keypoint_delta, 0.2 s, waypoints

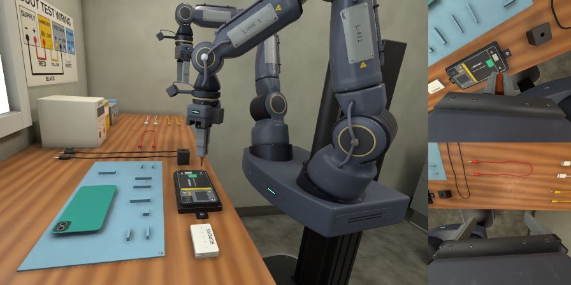R -123 15 943, 0 100 0, -32 0 95, 110. L -17 185 569, 0 100 0, 33 1 94, 14. Camera 1085, 2 27 96, 100 -7 0

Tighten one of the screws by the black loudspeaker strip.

R500500500500500500500500500 L499502501496500486505500512
